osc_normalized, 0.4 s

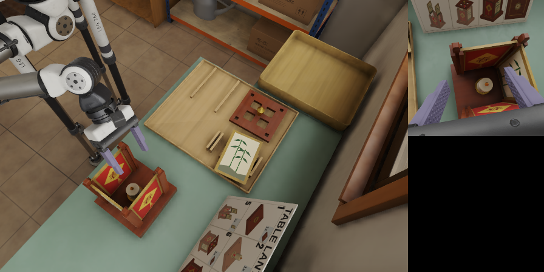R 752 -46 237, 61 -2 -79, 27 -93 24, 79. Base. Camera 1050 -83 875, -33 31 -89, 62 78 4

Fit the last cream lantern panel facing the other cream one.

[-0.037, 0.546, -0.089, -0.349, 0.016, -0.006, -0.92, 0.000, 0.000, 0.000]
